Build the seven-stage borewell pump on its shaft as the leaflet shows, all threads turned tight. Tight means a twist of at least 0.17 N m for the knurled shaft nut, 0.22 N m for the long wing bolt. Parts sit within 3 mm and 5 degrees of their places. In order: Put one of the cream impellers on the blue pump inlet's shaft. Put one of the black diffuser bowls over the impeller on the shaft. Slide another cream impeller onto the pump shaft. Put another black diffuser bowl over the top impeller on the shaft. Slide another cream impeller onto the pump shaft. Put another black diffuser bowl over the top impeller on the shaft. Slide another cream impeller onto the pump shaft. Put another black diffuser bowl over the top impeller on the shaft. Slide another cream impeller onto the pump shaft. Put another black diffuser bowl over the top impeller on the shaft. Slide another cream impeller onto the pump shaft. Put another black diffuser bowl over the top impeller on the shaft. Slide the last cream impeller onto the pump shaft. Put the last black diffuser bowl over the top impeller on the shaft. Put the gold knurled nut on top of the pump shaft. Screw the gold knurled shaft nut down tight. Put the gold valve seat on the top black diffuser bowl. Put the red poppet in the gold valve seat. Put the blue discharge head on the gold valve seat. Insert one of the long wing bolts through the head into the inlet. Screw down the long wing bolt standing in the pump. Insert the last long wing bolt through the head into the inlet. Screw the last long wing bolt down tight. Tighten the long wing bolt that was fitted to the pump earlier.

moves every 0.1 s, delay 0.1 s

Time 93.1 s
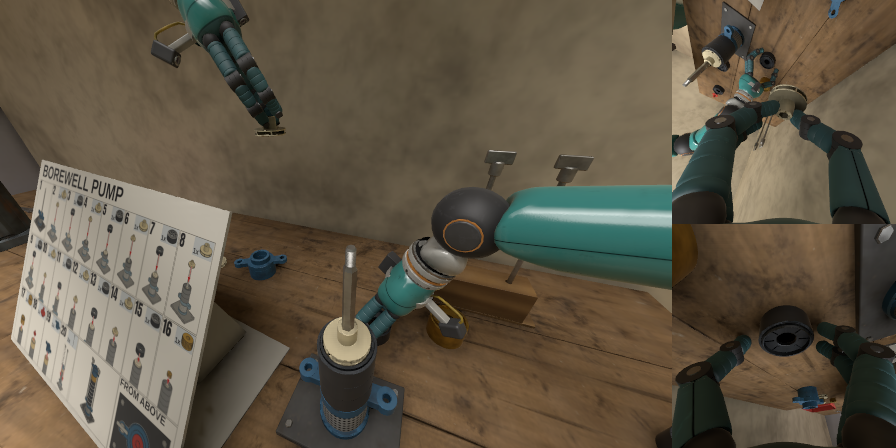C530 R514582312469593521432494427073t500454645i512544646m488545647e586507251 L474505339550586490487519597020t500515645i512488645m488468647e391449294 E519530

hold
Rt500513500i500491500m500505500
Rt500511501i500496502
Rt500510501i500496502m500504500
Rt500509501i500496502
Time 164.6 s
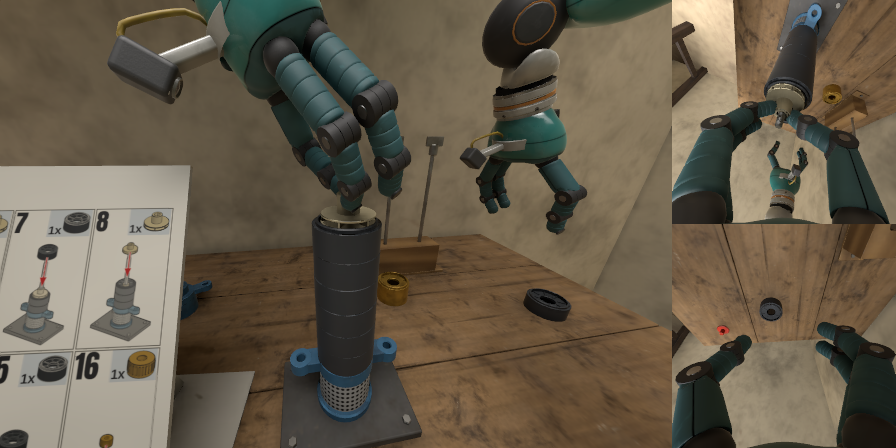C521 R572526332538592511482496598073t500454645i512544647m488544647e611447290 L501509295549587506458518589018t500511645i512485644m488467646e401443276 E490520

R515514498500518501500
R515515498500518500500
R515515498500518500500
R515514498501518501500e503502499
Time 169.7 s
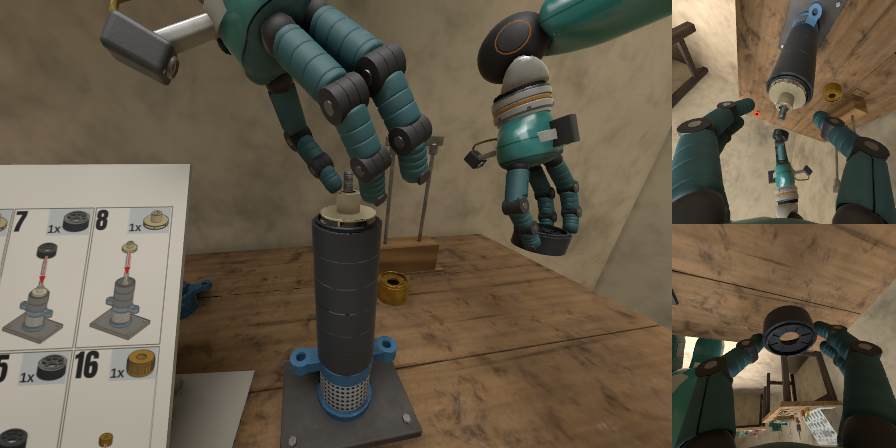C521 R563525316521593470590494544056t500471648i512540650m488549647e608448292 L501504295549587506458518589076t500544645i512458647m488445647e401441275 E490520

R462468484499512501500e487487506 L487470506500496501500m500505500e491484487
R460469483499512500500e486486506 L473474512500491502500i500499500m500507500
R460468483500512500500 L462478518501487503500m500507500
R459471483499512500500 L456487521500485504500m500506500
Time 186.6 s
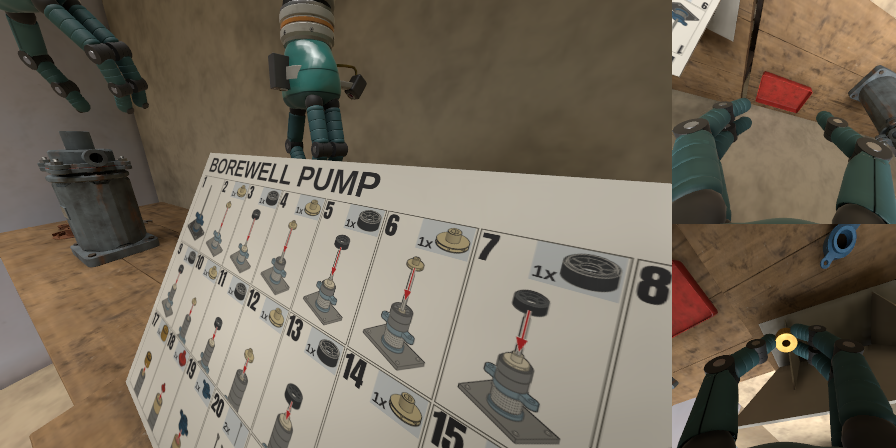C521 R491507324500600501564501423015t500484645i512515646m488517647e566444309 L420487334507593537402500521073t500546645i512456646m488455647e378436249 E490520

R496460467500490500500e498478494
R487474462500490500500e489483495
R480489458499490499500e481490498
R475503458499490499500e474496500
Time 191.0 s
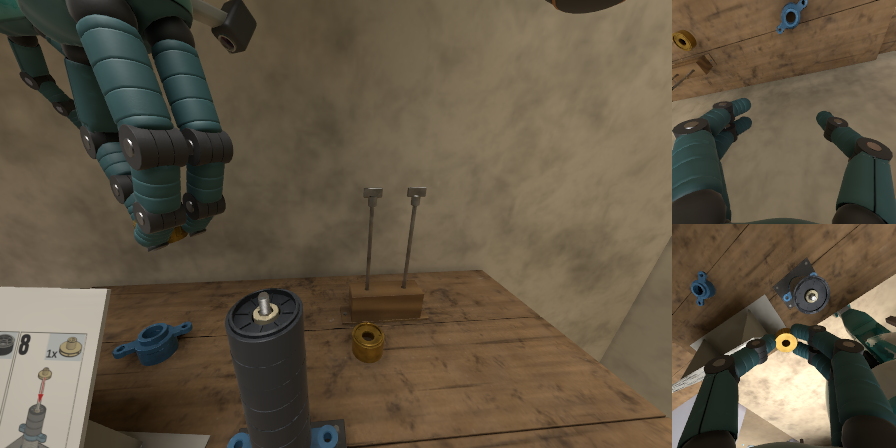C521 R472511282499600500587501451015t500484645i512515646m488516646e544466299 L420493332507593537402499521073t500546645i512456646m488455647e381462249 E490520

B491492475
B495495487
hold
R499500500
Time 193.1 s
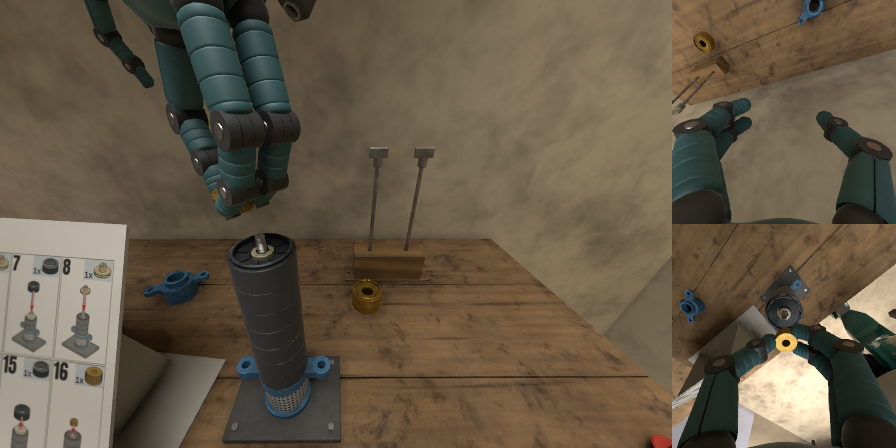C529 R482513287500600500577500436015t500484645i512515646m488516646e556466291 L439491344514593535407500537073t500546645i512456646m488455647e386459268 E500529

hold
hold
hold
R504505505499500501500
R508511509498500503500
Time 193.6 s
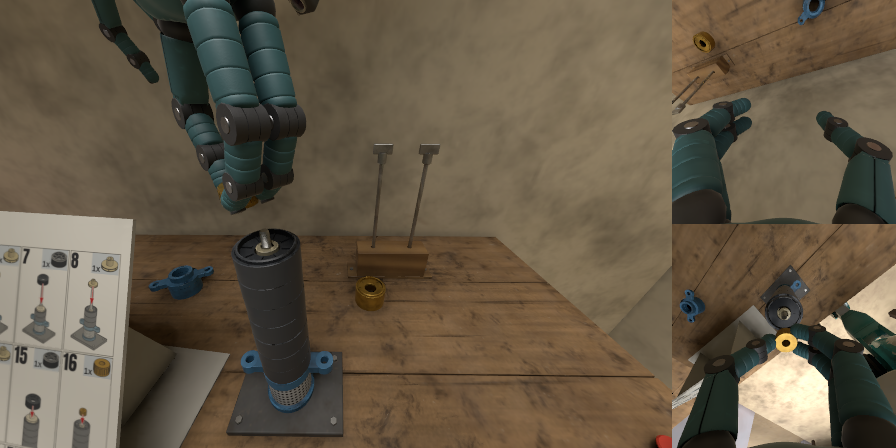C529 R482513288499600500577500436015t500484645i512515646m488516646e557466291 L439490344514593535407500537073t500546645i512456646m488455647e387459269 E500529

R507516508498500504500
R502517503498500503500
R500517500
R500515500500500501500
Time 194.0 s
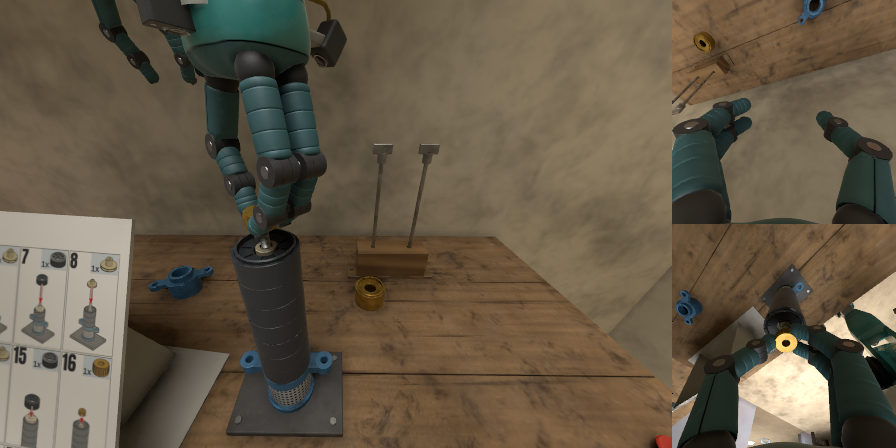C529 R484520290495600497577502436015t500484645i512515646m488516646e561471290 L439490344514593535407500537073t500546645i512456646m488455647e386459269 E500529

R500513500
R500510499
R500506499t500514495m500488496
hold
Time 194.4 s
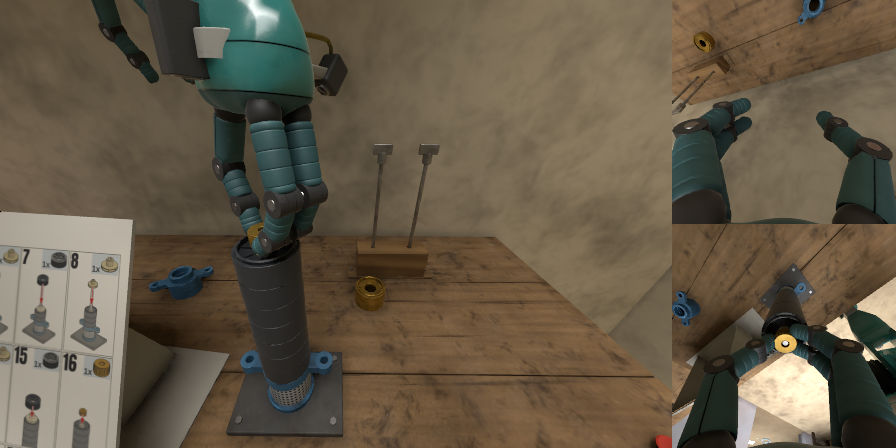C529 R484524290494600497577503436014t500483645i512514645m488515646e562474290 L439490344514593535407500537073t500546645i512456646m488455647e386459269 E500529

hold
hold
R499490498500500499500
R497476497501500497500
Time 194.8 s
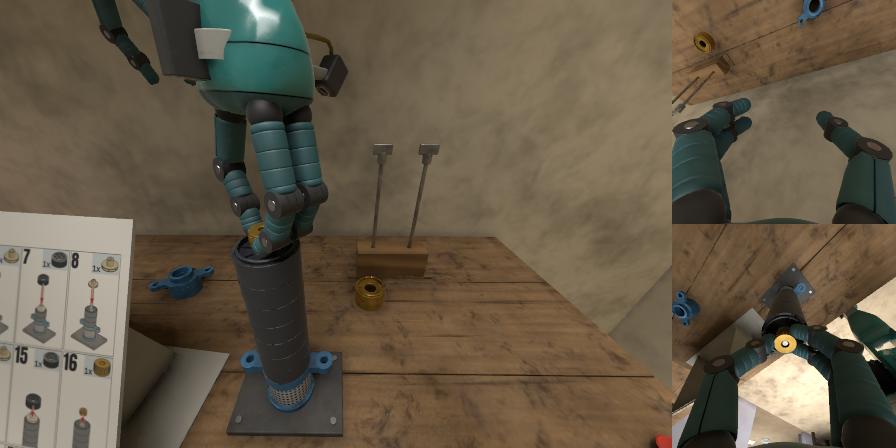C529 R484523290494600497577502436015t500483646i512514645m488515646e562474290 L439491344514593535407500537073t500546645i512456646m488455647e386459269 E500529

R492469493502500496500
R489472489503500496500t500512495i500491497
R493488492t500506498i500494499m500495499
Rt500494505i500504504m500504504
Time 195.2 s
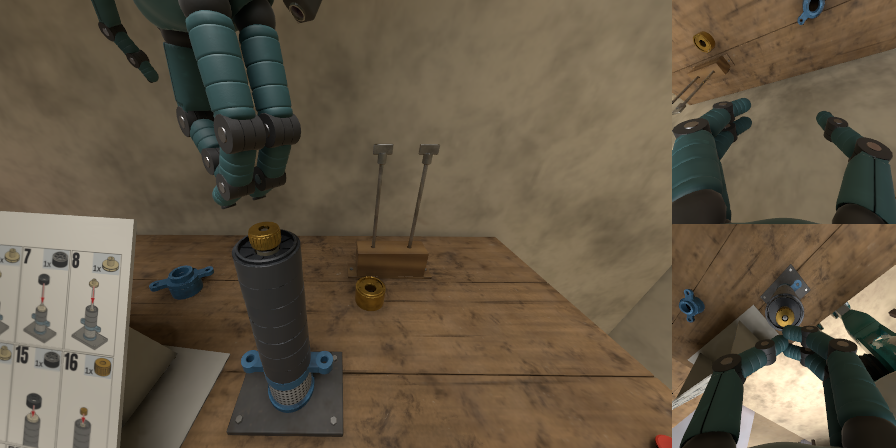C529 R481513287500600500577500436000t500497641i512506643m488506643e555466291 L439490344514593535407500537073t500546645i512456646m488455647e387459269 E500529

R500500501t500496504i500501503m500502503
Rt500498503i500499502m500500502
Rt500502501i500496500m500497501
Rm500496501
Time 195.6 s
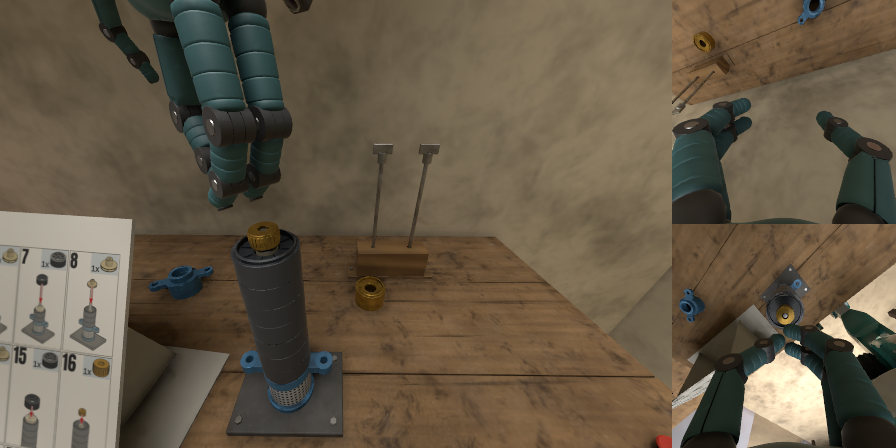C529 R481512287500600500577500436000t500493645i512506646m488507646e555466291 L439490344514593535407500537073t500546645i512456646m488455647e387459269 E500529

Rt500505498i500496499m500497499
R501500501500499500500t500506497i500496498m500497498
R502501502500494500500t500498499i500502499m500503499
R503502503500490500500t500487500i500512500m500512500
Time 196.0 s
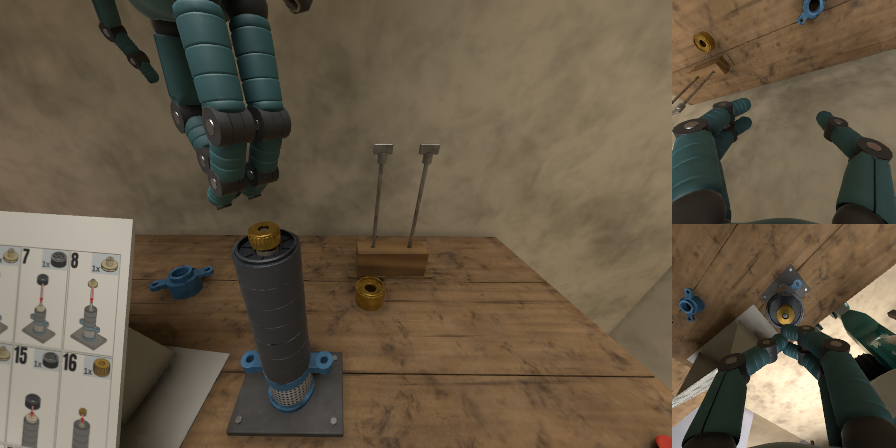C529 R481513287500600500579500439000t500495644i512505646m488505646e555466291 L439490344514593535407500537073t500546645i512456646m488455647e387459269 E500529

R504503504500488500500t500482501i500517501m500516501
R504504505500487500500t500485501m500514501
R504505505500487500500
R504505505500488500500
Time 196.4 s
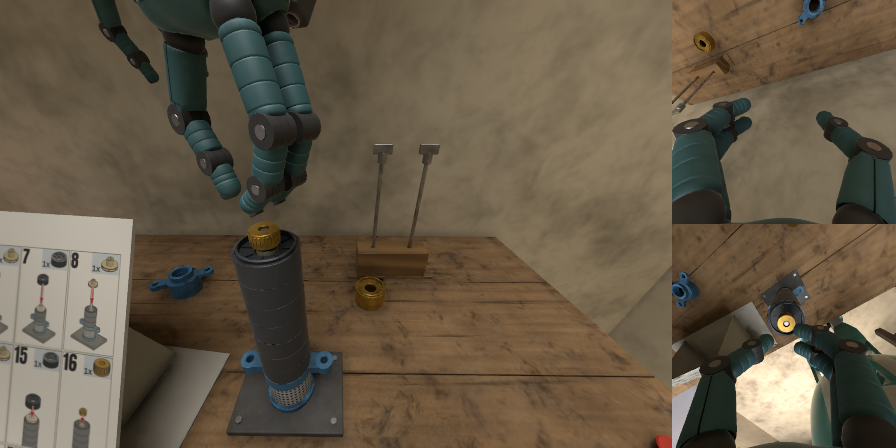C529 R483514289500600500589500455026t500478645i512521647m488521647e557467291 L439490344514593535407500537073t500546645i512456646m488455647e386459269 E500529

R503505504500491500500
R502507502500494500500
R501508501500497500500
R501509500
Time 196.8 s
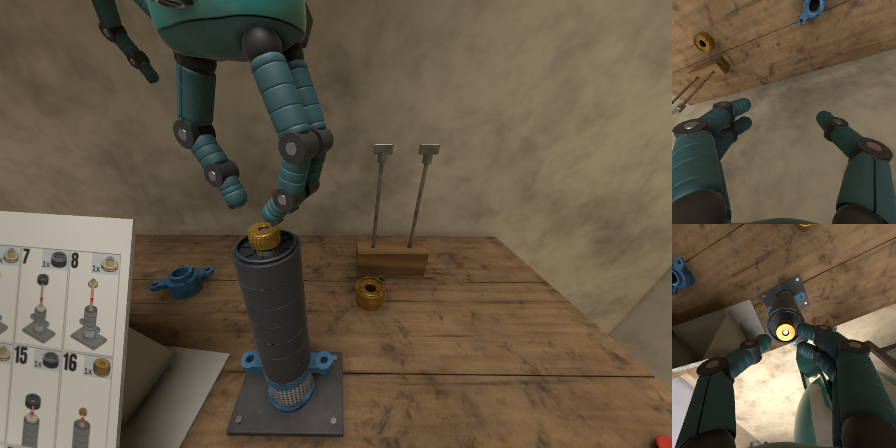C529 R484517290500600500594500465028t500477645i512522647m488522647e558469291 L439490344514593535407500537073t500546645i512456646m488455647e387459269 E500529

R500509500
R500509500
R500508500
R500506500
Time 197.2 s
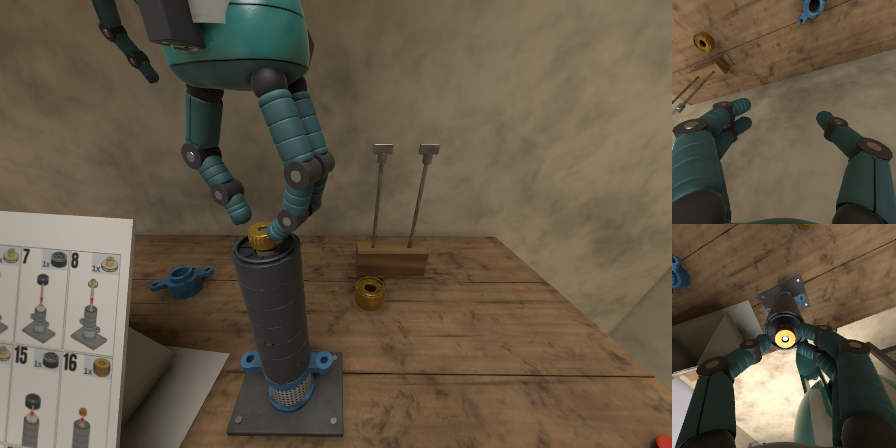C529 R484521290500600500594500465028t500477645i512522647m488522647e559471290 L439490344514593535407500537073t500546645i512456646m488455647e387459269 E500529

R500503500
R500501500
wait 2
R499503499t500505500i500494500m500494500
R498505499
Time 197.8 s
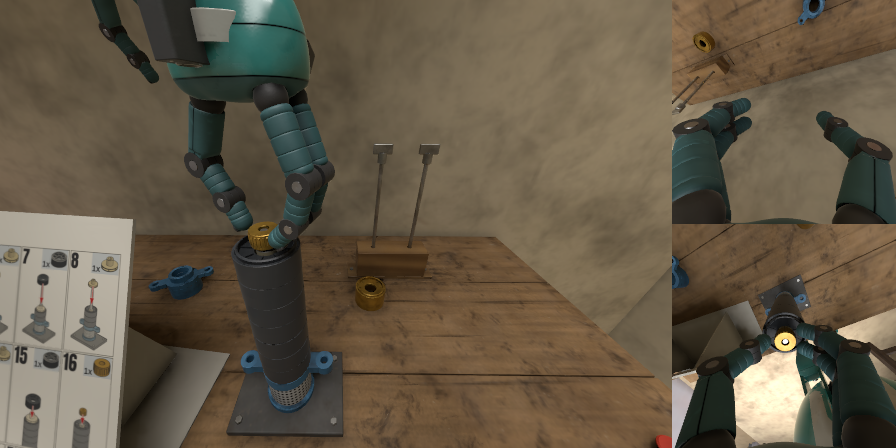C529 R484522290500600500594500465028t500477645i512522647m488522647e559472290 L439490344514593535407500537073t500546645i512456646m488455647e387459269 E500529

R499504499t500505500i500494500m500494500
Rt500505500i500494500m500499500
R500501500t500505500i500499499
R500502500500504500500t500512495i500490496m500489496
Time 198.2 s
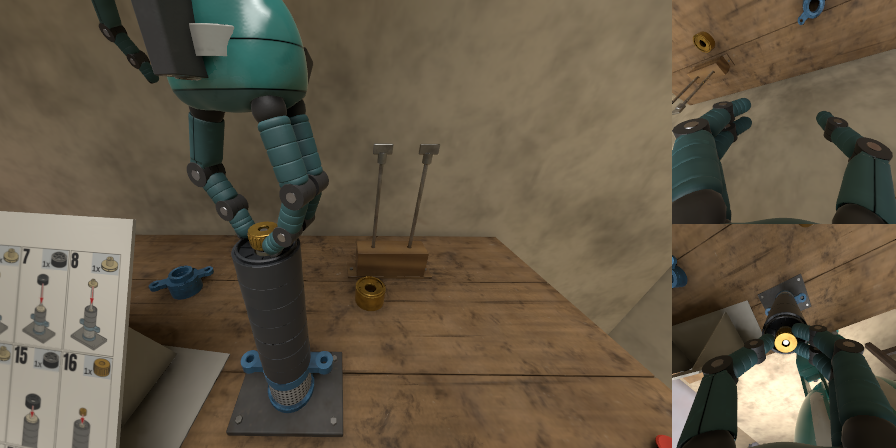C529 R484523290500600500594500465018t500482646i512516647m488518647e558473290 L439490344514593535407500537073t500546645i512456646m488455647e386459269 E500529

R500502500500524500500t500523488i500481491m500479491
R500502500500545500500t500532480i500473487m500472486
R500501500499555500500t500531481m500473487
R500501500499557500500t500530482
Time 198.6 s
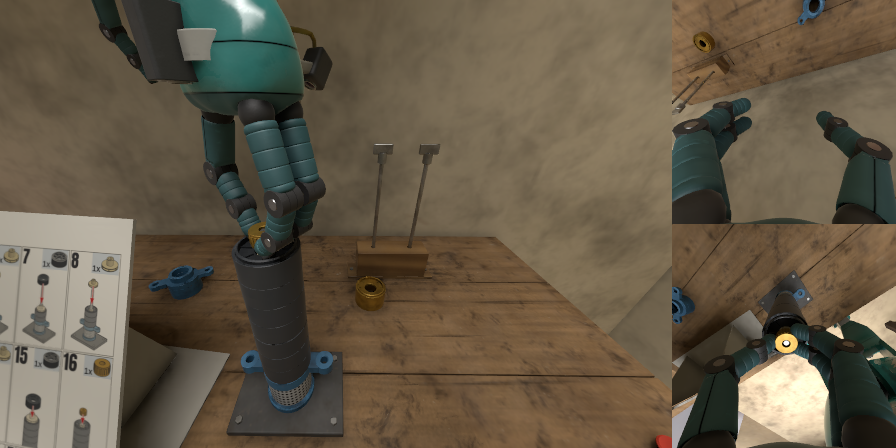C529 R484524290500600500568500427014t500485645i512515646m488516646e559474290 L439490344514593535407500537073t500546645i512456646m488455647e386459269 E500529

R499501499500557500500
R499500499500557500500
R499500499499557500500e499501500
R498501499499557500500
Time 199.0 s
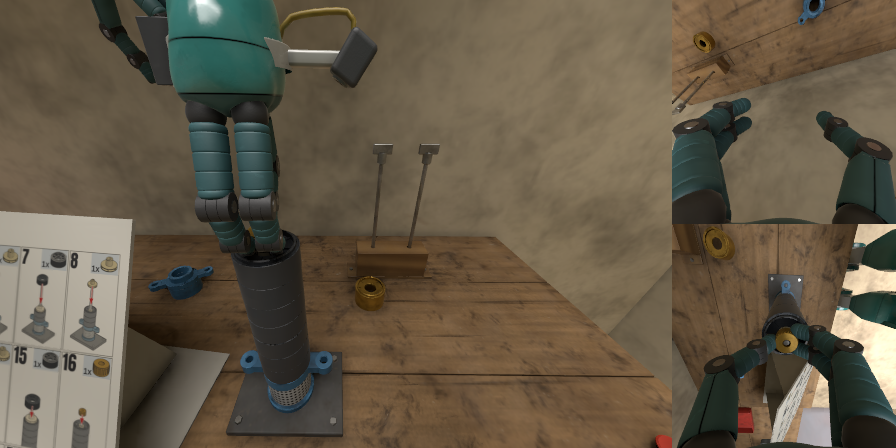C529 R484524290500600500488500401013t500485644i512515646m488516646e558476290 L439490344514593535407500537073t500546645i512456646m488455647e386459269 E500529

R498501499500557500500
R497500499500557500500
R497500500499557500500e500495501
R497501500499557501500e501490501
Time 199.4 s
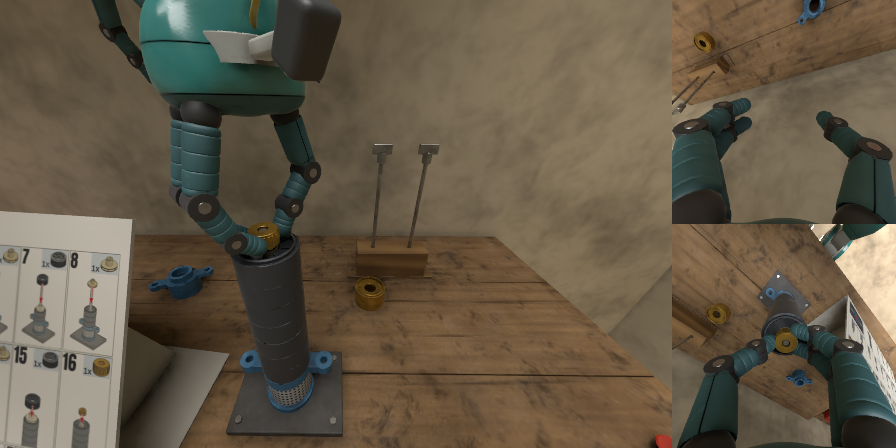C529 R484524290501600500423500436013t500484645i512514646m488515646e558477290 L439490344514593535407500537073t500546645i512456646m488455647e386459269 E500529

R497500501500557500500m500476489
R497500501500557500500
R497501502500557500500
R497501502500557500500
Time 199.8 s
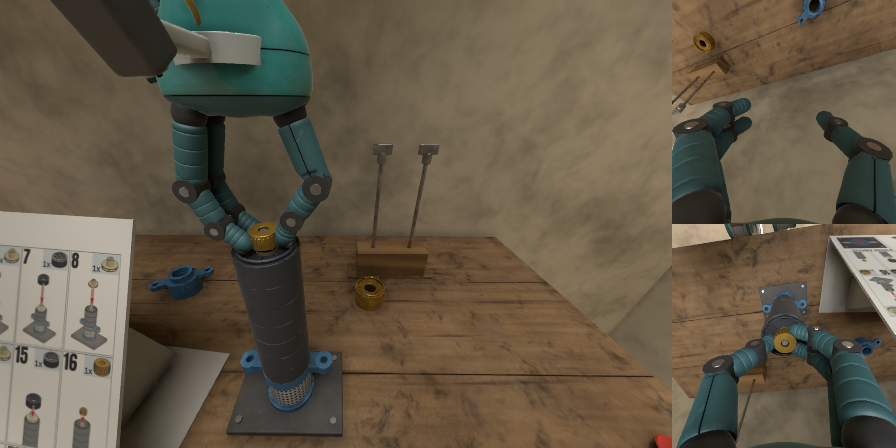C529 R484524290500600500402501517013t500484645i512514646m488514646e558475290 L439490344514593535407500537073t500546645i512456646m488455647e386459269 E500529

R498501502500557500500
R498501502500558501500
R498501502500557500500e501496501
R498500502500557500500t500532481i500477489e501487502
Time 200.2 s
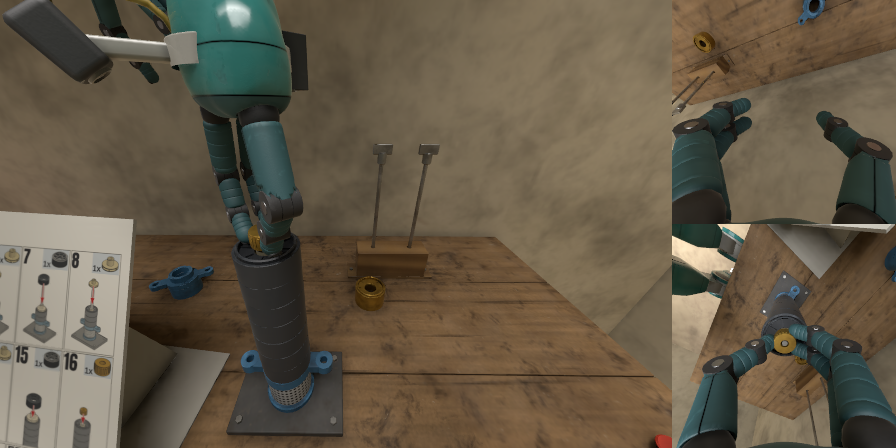C529 R484524289500600500459500591013t500483645i512513646m488514646e558477290 L439490344514593535407500537073t500546645i512456646m488455647e386459269 E500529

R498501503500557500500
R499501503500557500500
R499501502500558500500
R499501502500557500500
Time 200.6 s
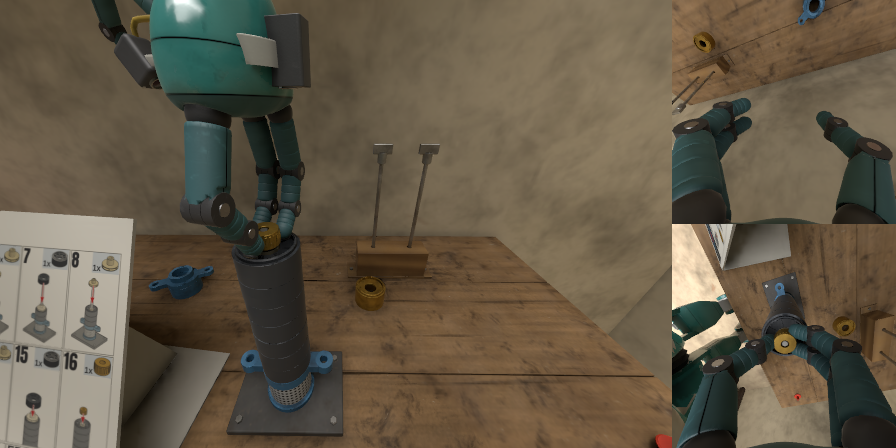C529 R484524290500600500543500590013t500484645i512513646m488515646e558476290 L439490344514593535407500537073t500546645i512456646m488455647e386459269 E500529

R499501502499557500500e500502499
R500501502499553500500
R500501502500533500500
R500501502500512500500
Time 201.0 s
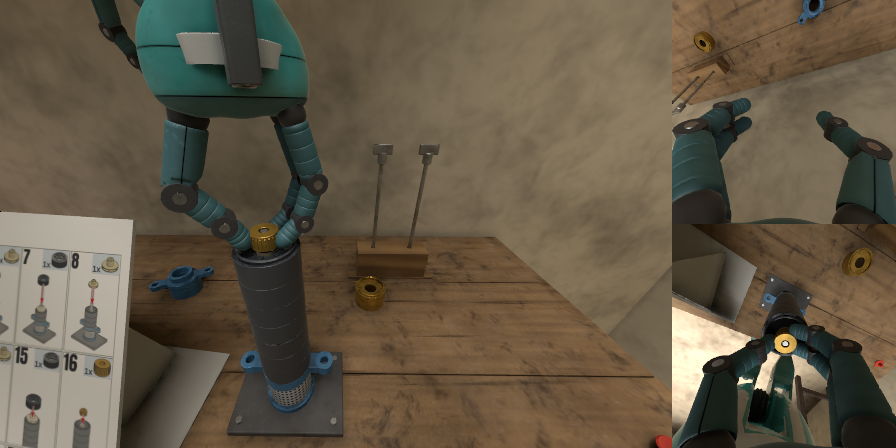C529 R484524290500600499595500533013t500484644i512514646m488515646e558477290 L439490344514593535407500537073t500546645i512456646m488455647e387459269 E500529

hold
hold
R500500501t500525487i500482492m500481492
R500499501t500509497i500493498m500493498
R500497501t500499500i500501500m500501500
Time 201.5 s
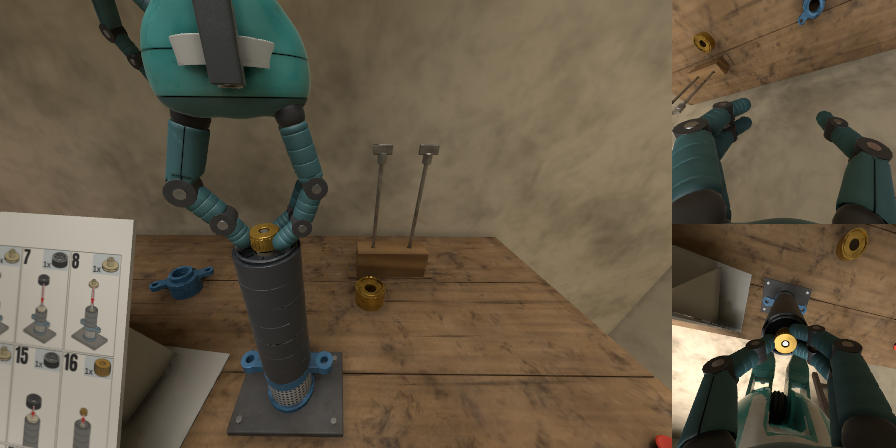C529 R484524290500600499596500528014t500484644i512514646m488515646e558477290 L439491344514593535407500537073t500546645i512456646m488455647e387459269 E500529

R500494501501496500500t500498500i500502500m500502500
R500495501501475501500t500497499i500503499m500502499
R500497501500453501500t500497499i500503499m500503499
R500500500500444500500
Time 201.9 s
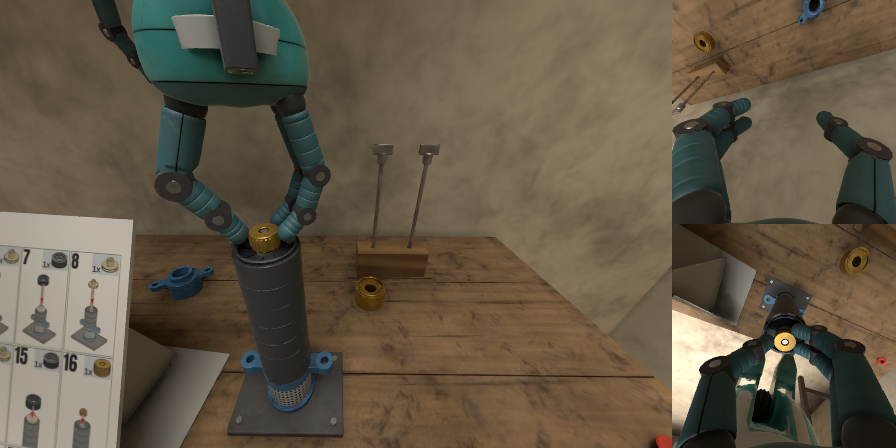C529 R484522290500600500579500561021t500479644i512517646m488519646e558476290 L439490344514593535407500537073t500546645i512456646m488455647e387459269 E500529

R500500500501442500500t500499500i500502500
R500500500501442500500i500503500
R500500500500442500500t500500501i500503501m500501501
R500501500500441500500e501494501
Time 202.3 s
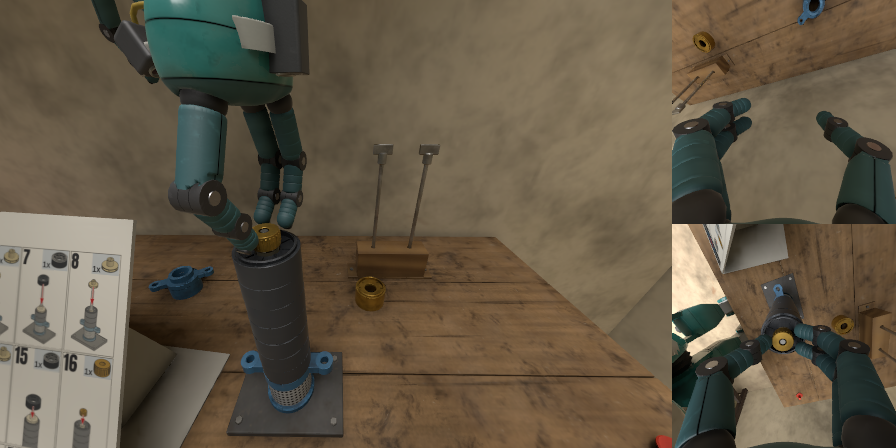C529 R484522290500600500504500600025t500478645i512520646m488521646e558474290 L439491344514593535407500537073t500546645i512456646m488455647e387459269 E500529

R500501500501441500500
R500500500501442500500
R500499500500442501500
R500500500500442500500
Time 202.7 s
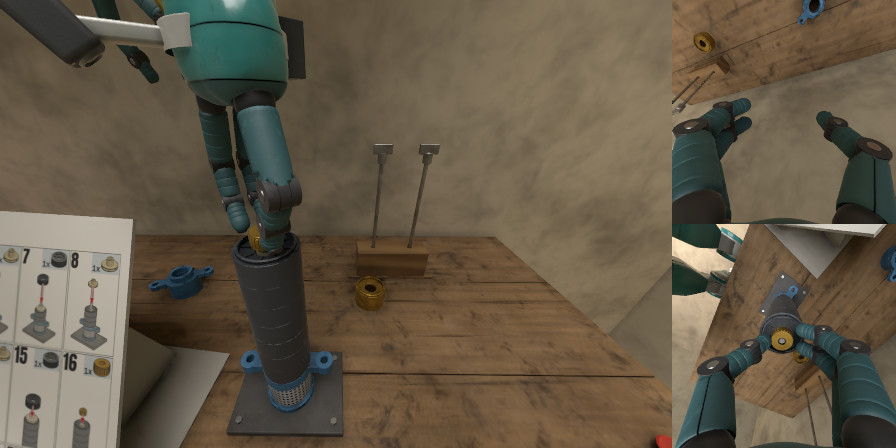C529 R484522290500600500424500566027t500477645i512521646m488521647e559472290 L439490344514593535407500537073t500546645i512456646m488455647e387459269 E500529

R500500500501442500500
R500500500501441500500t500502500
R500500500500441500500t500502499
R500500500500441500500e501495500
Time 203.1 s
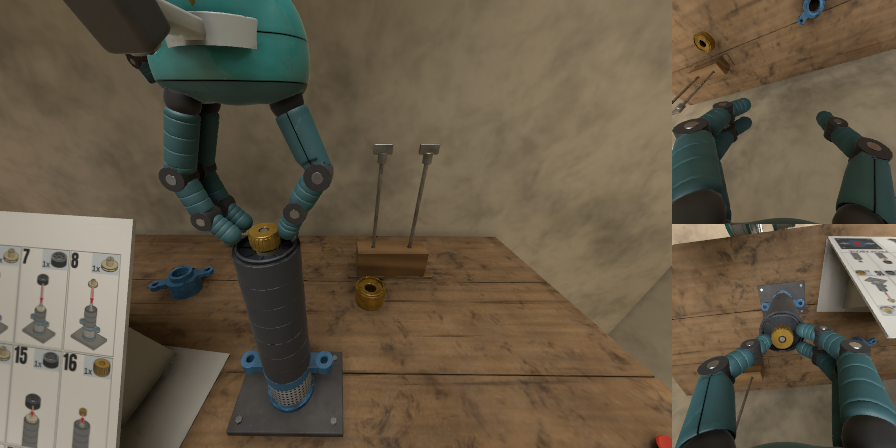C529 R484522290500600500400500494026t500478646i512521646m488521647e558472290 L439490344514593535407500537073t500546645i512456646m488455647e386459269 E500529

R500500501501442501500
R500500500501442501500
R500501500501442500500
R500500500501442500500t500499501
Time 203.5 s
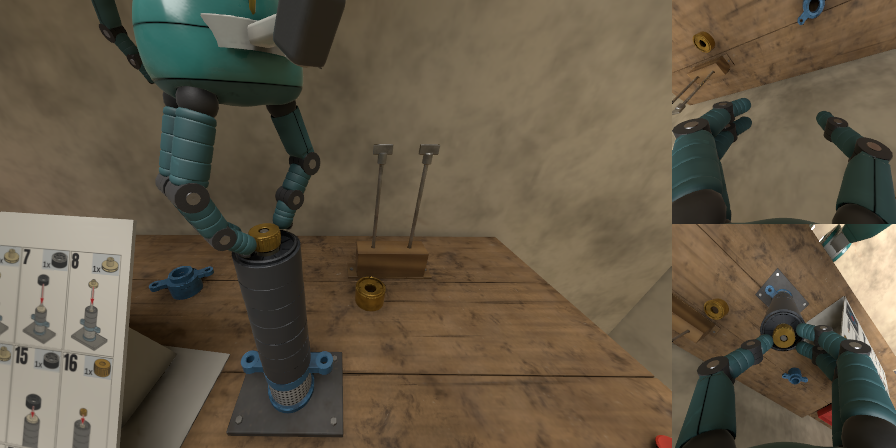C529 R484522290500600500451500413025t500479645i512521646m488521647e559471290 L439491344514593535407500537073t500546645i512456646m488455647e387459269 E500529

R499500500501441500500m500501500
R500500500501442500500t500498501
R500500500501442500500
R500500500501441500500t500499500
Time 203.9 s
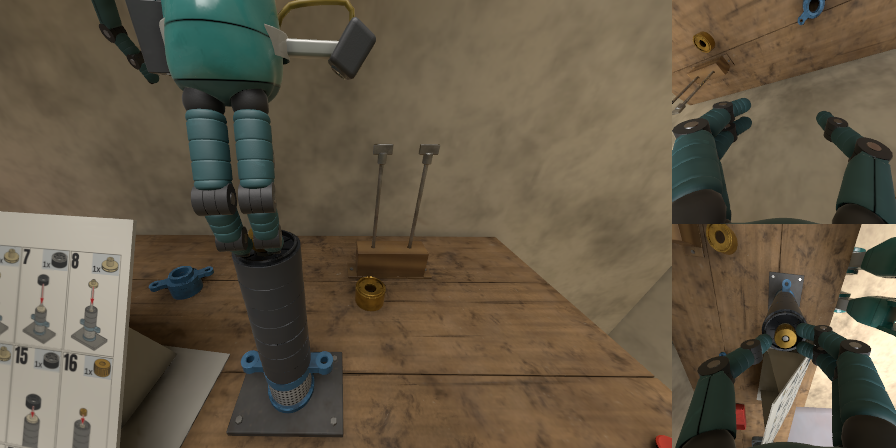C529 R484522290500600500537500407027t500478646i512521646m488522647e559470290 L439491344514593535407500537073t500546645i512456646m488455647e387459269 E500529

R500500500501441500500e500495501
R500501500501442500500
R500502500500446500500
R500501500500466500500
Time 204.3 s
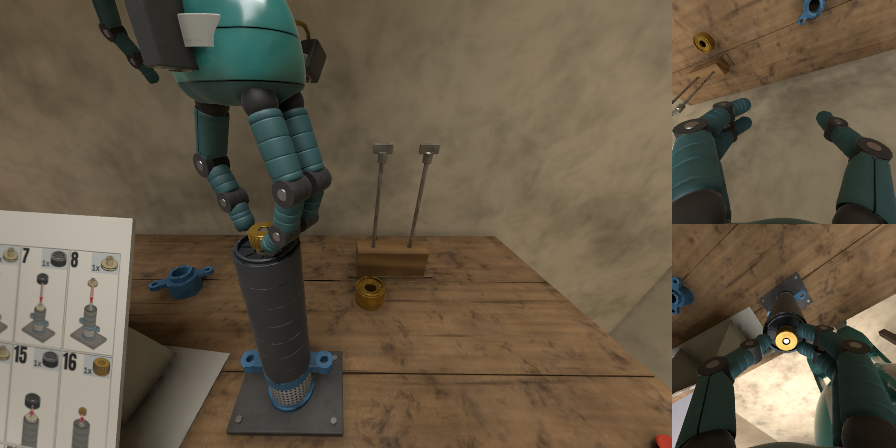C529 R484522290500600500591500459028t500477646i512521646m488522647e559469291 L439490344514593535407500537073t500546645i512456646m488455647e386459269 E500529

R500501500500488500500
L500500500
hold
Rt500504500i500496500m500495500
Rt500505500i500495500
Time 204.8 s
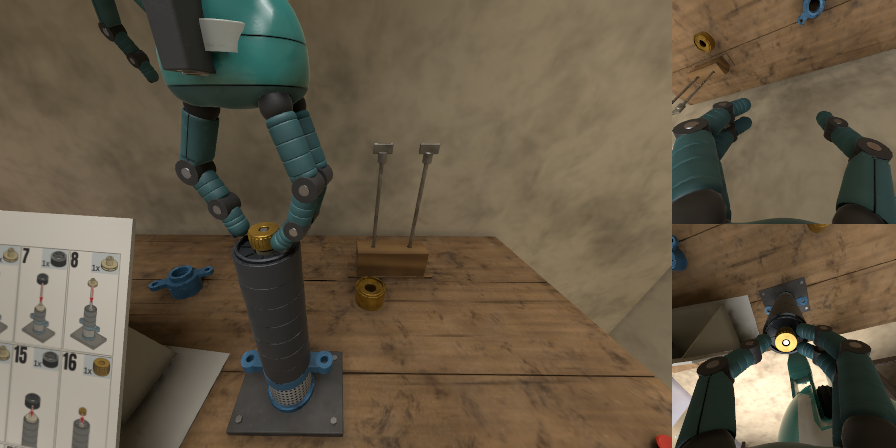C529 R484523290500600500598500478027t500477646i512521646m488522647e559469291 L439490344514593535407500537073t500546645i512456646m488455647e386459269 E500529

Rt500505500m500494500
R500500501t500505500i500495500m500497500
R500500501500504500500t500505500i500495500m500500499
R500500500500524500500t500500499i500495500m500500499
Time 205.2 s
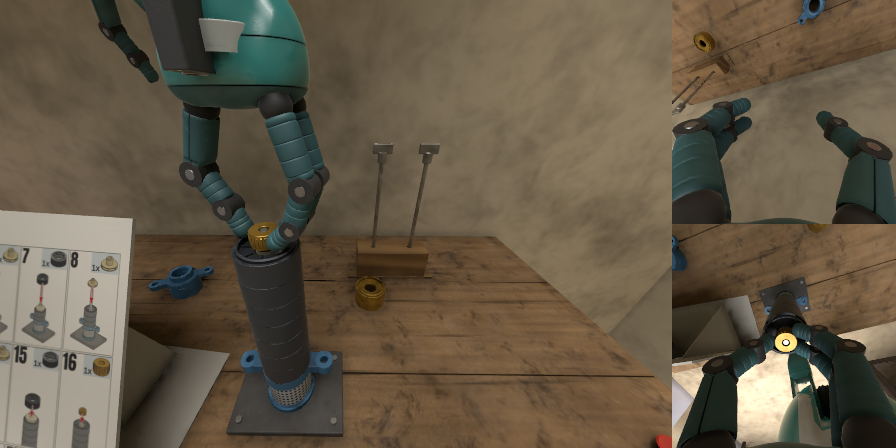C529 R484523290500600500598500478019t500482646i512517647m488518647e559469291 L439490344514593535407500537073t500546645i512456646m488455647e386459269 E500529

R500501500500547500500t500512495i500491497m500488496
R500501500499556500500t500522489i500485493m500479492
R499500499499558500500t500527486i500482491m500475490
R499500499499558500500t500529484i500480490m500474488e499499500
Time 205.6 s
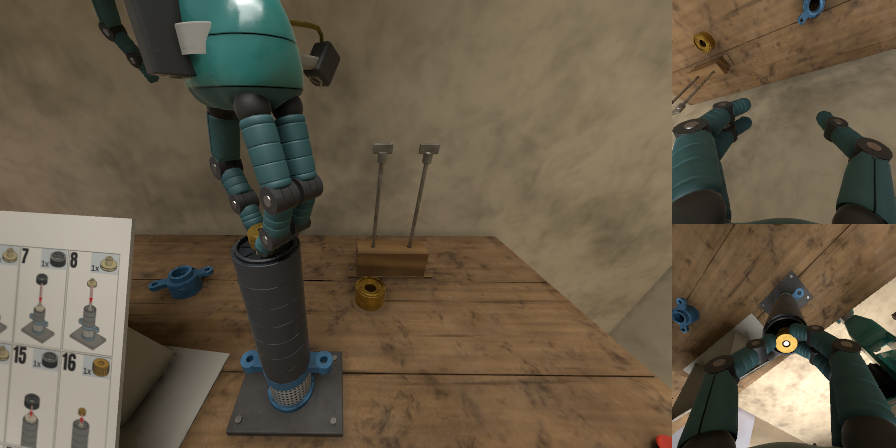C529 R484523290500600500569500428014t500484645i512513646m488518647e559470291 L439490344514593535407500537073t500546645i512456646m488455647e386459269 E500529

R498499499500558500500t500531482i500478489m500471487
R497499499500558500500
R497499500499558500500
R496499500499559501500m500472487
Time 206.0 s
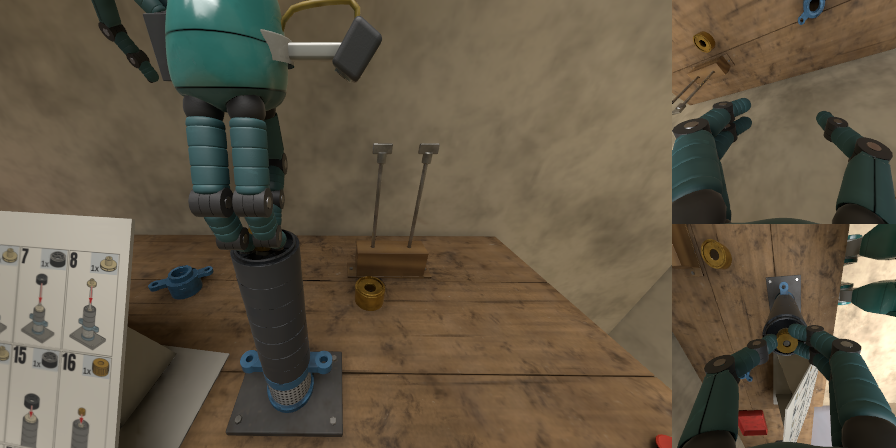C529 R485523290501600500488500401013t500485645i512513646m488517646e559471291 L439490344514593535407500537073t500546645i512456646m488455647e386459269 E500529

R496499501500559500500
R496499502500559500500
R495499502500558500500
R496499503501558500500e498499500
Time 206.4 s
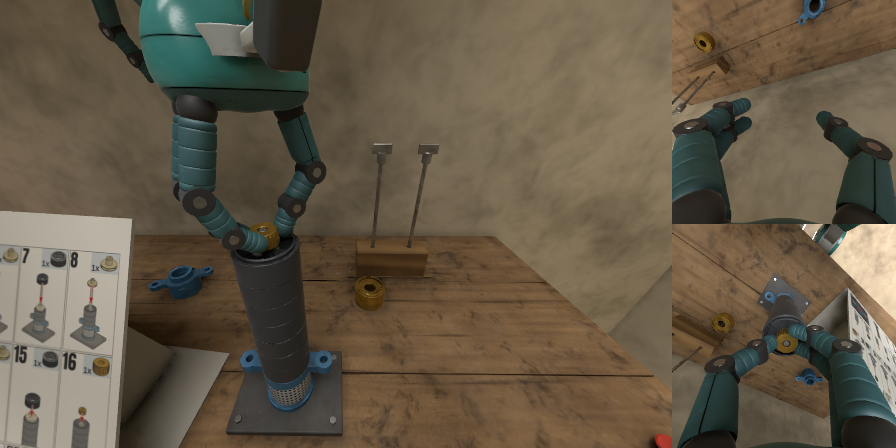C529 R485523290501600499415500447013t500485645i512513646m488517646e559472291 L439490344514593535407500537073t500546645i512456646m488455647e386459269 E500529

R496499504501559501500e499499500
R496499505500559501500e499501500
R497499505500559500500e499502500
R498500505500559500500e499502499
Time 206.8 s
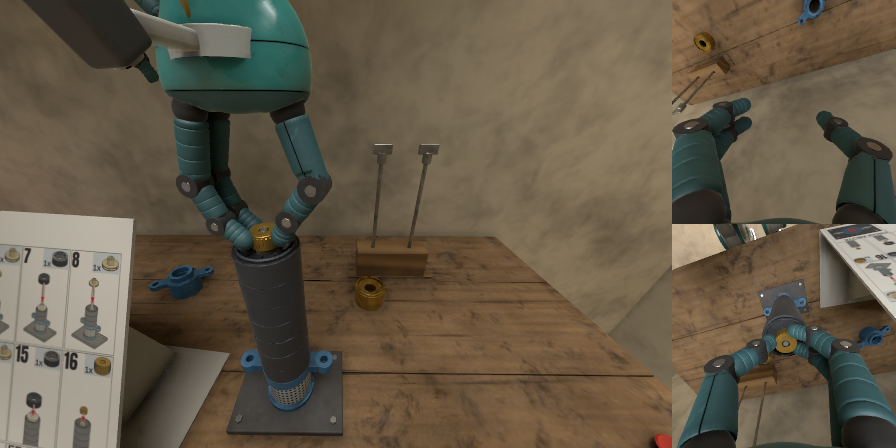C529 R484523289500600499409501542012t500484645i512512646m488516646e558473291 L439490344514593535407500537073t500546645i512456646m488455647e386459269 E500529

R498500506500559500500
R499500506500559500500
R500500505500559500500
R501500505500559500500
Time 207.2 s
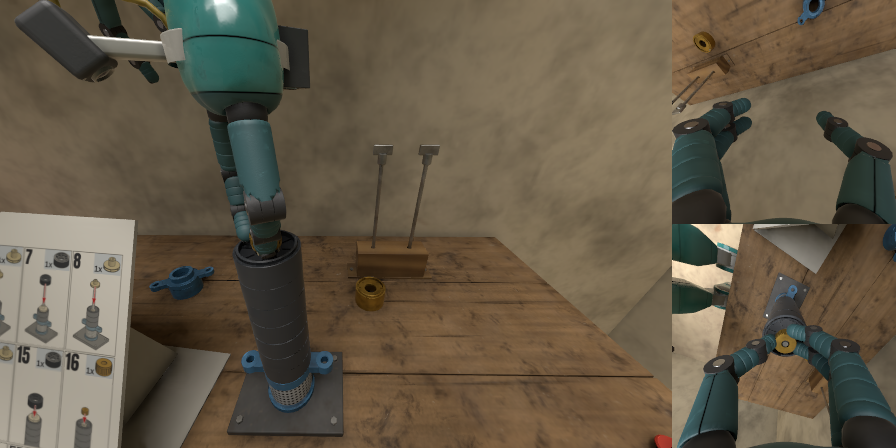C529 R484524289500600499476501597012t500484645i512511645m488516646e558475290 L439490344514593535407500537073t500546645i512456646m488455647e387459269 E500529

R501500505500559499500
R501500504500559499500
R502500503500559500500e501502500
R502500503500559500500
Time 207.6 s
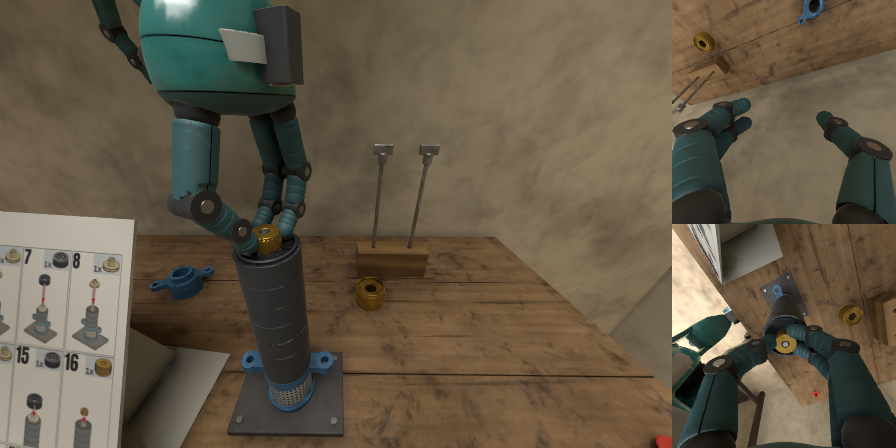C529 R483524290500600500560500580012t500484645i512511645m488516646e558477290 L439490344514593535407500537073t500546645i512456646m488455647e387459269 E500529

R502500502500555499500
R502500502500534500500
R502500501500512500500
hold
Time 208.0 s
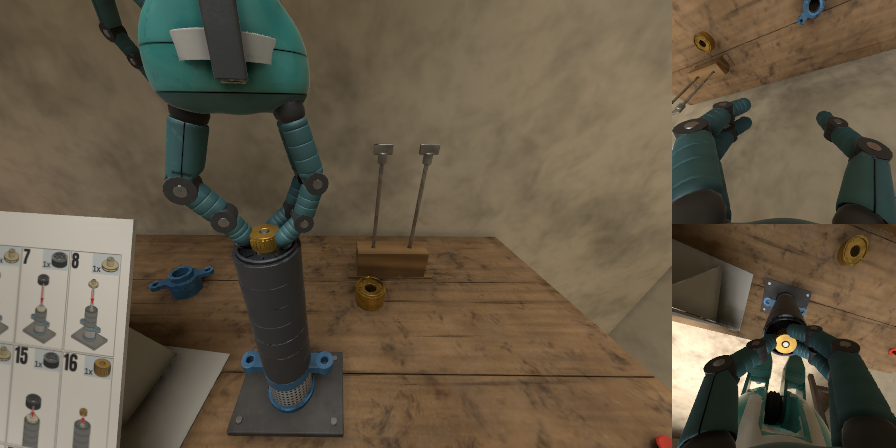C529 R484524290500600500596500529012t500484645i512511645m488516646e558478290 L439490344514593535407500537073t500546645i512456646m488455647e387459269 E500529

hold
R501499501500499500500t500525487i500485493m500479491
Rt500509497i500495498m500493498
R502497501t500499500i500501500m500501500
R502495501500495500500t500498500i500502500m500502500
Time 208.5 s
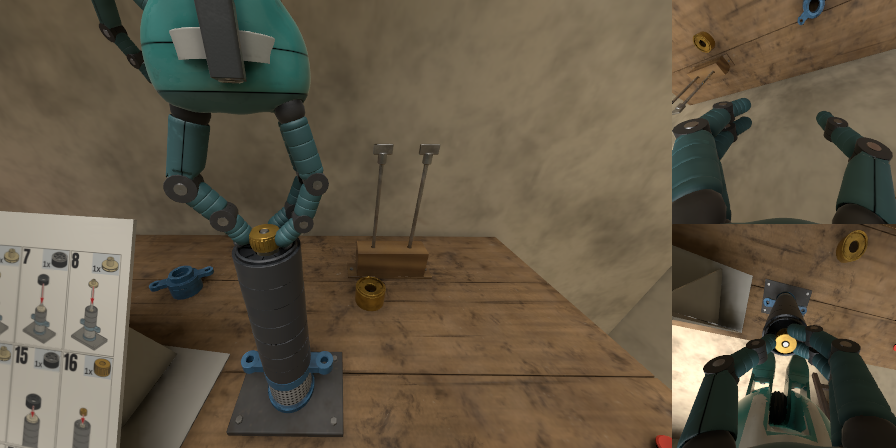C529 R484523290500600500596500528014t500483645i512512646m488517647e558478290 L439490344514593535407500537073t500546645i512456646m488455647e387459269 E500529

R501496501500475500500t500498500i500503500m500503500
R500498501501453500500t500498499i500504500m500504500
R500500500501444500500t500497499i500507500m500503500
R501500500501442500500t500497500
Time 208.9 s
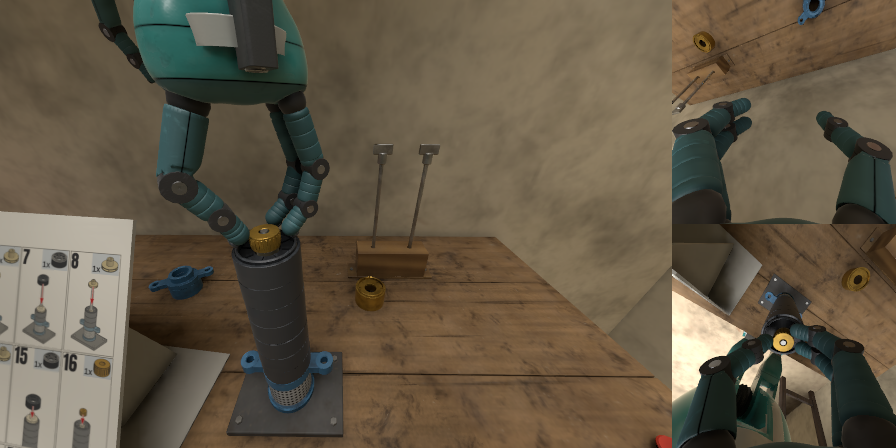C529 R484522290500600500572500569022t500479645i512516646m488521647e558477290 L439490344514593535407500537073t500546645i512456646m488455647e387459269 E500529

R501500500501442500500t500497500i500505501
R500500500500442500500t500497500e502493501
R500500500500441500500
R500500500500442501500t500501500
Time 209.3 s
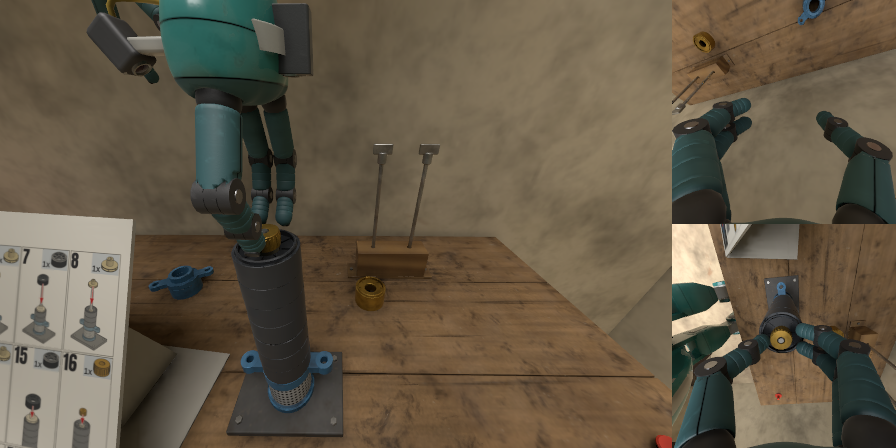C529 R484522290500600500481500598030t500475645i512521647m488522647e558474290 L439490344514593535407500537073t500546645i512456646m488455647e387459269 E500529

R500500500501441501500
R500500500501441500500
R499499500501442500500
R499500500500442500500
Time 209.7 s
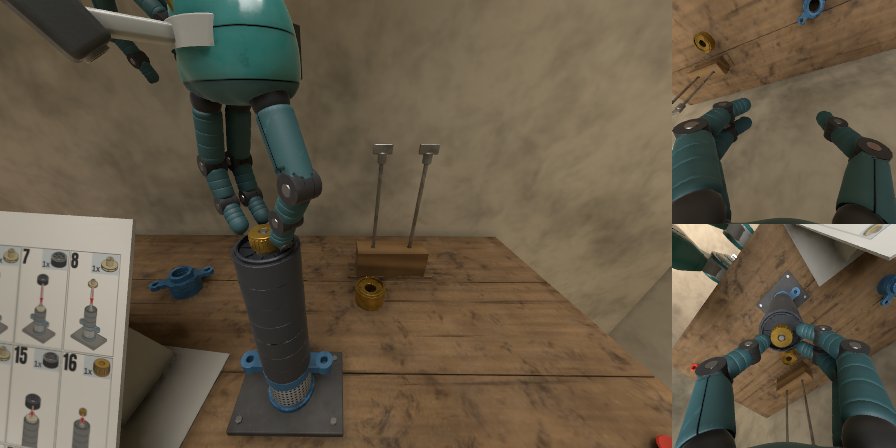C529 R484522290500600500412500547028t500476645i512521647m488522647e559473290 L439490344514593535407500537073t500546645i512456646m488455647e387459269 E500529

R500500500500442500500
R500500500501442500500
R500500500501442500500e501494500
R500500500501441500500
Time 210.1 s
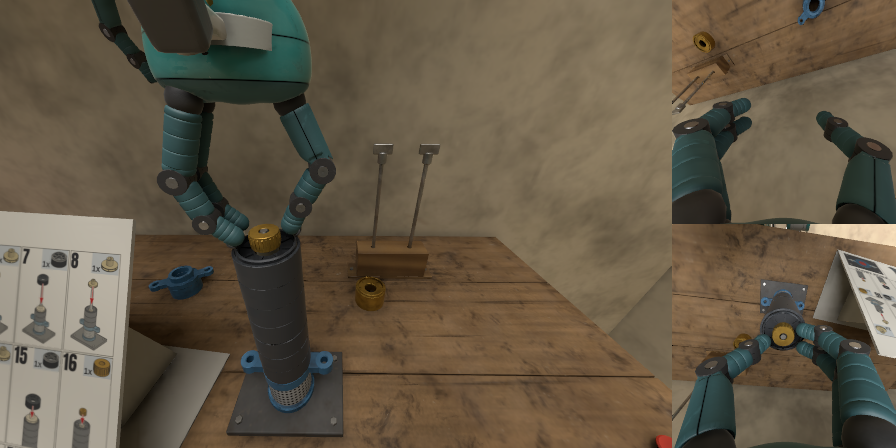C529 R484522290500600500408500462028t500476645i512521647m488522647e559472290 L439490344514593535407500537073t500546645i512456646m488455647e387459269 E500529

R500500500500441500500
R500500500500442500500
R500500500501442501500
R500500500501442501500
